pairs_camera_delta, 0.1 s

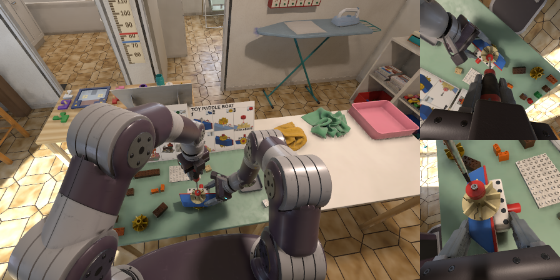R -10 249 876, -67 48 57, -2 -78 63, 69. L -54 120 704, -1 64 77, -82 43 -37, 30. Base. Camera 901, 0 -64 -77

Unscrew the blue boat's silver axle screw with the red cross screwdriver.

R: position x=+0 y=+0 z=+0 grip=-10 | L: position x=-1 y=+2 z=+2 rotation rx=+0.4 ry=+17.9 rz=+21.5 grip=-10 | base forward=+0 left=+0 turn_left=+0.0
